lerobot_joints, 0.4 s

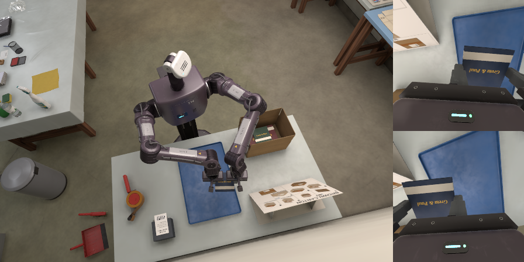R joints 110 9 -114 83 -72 18 8, 529 -20 206, 7 -3 -100, -41 -91 0, 0. L joints 111 18 -119 79 -67 21 -52, 579 97 207, 7 -4 -100, -40 -92 1, 0. Torso joints 784. Base. Camera 827 -113 1492, -45 9 -89, 39 92 -10
{"right_j1.pos": 110.2, "right_j2.pos": 8.6, "right_j3.pos": -113.9, "right_j4.pos": 83.0, "right_j5.pos": -72.1, "right_j6.pos": 17.6, "right_j7.pos": 7.7, "right_grip.pos": 0, "left_j1.pos": 111.0, "left_j2.pos": 17.8, "left_j3.pos": -119.3, "left_j4.pos": 78.7, "left_j5.pos": -67.3, "left_j6.pos": 21.4, "left_j7.pos": -52.4, "left_grip.pos": 0, "t1.pos": 784.3, "forward.pos": 0.0, "left.pos": 0.0, "turn_left.pos": 0.0}

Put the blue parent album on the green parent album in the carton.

{"right_j1.pos": 120.9, "right_j2.pos": 0.2, "right_j3.pos": -114.6, "right_j4.pos": 81.2, "right_j5.pos": -70.9, "right_j6.pos": 29.6, "right_j7.pos": 19.7, "right_grip.pos": 0, "left_j1.pos": 119.8, "left_j2.pos": 24.4, "left_j3.pos": -119.7, "left_j4.pos": 83.1, "left_j5.pos": -72.0, "left_j6.pos": 28.0, "left_j7.pos": -62.5, "left_grip.pos": 0, "t1.pos": 785.5, "forward.pos": -0.1, "left.pos": 0.0, "turn_left.pos": 0.0}
